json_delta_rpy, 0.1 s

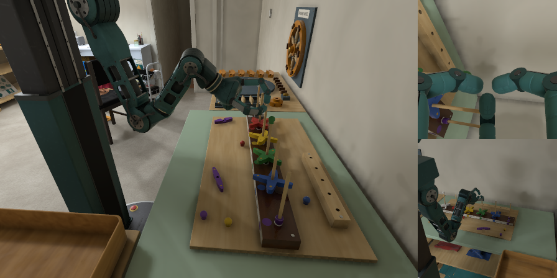R 573 -91 229, 92 -30 -24, 1 -61 79, 13, tips 0 -14 136, 13 7 136, -13 7 136. Base. Camera 476 -694 476, -10 85 -51, 99 11 -1

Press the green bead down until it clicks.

{"arm": {"position": {"x": 0.4, "y": 0.6, "z": -0.5}, "rotation": {"roll": -4.1, "pitch": -0.2, "yaw": 0.5}, "grip": 0.06, "thumb": {"thumb_x": 0.0, "thumb_y": 0.2, "thumb_z": -1.0}, "index": {"index_x": 0.0, "index_y": -0.1, "index_z": -1.9}, "middle": {"middle_x": 1.0, "middle_y": -1.2, "middle_z": -1.9}}}
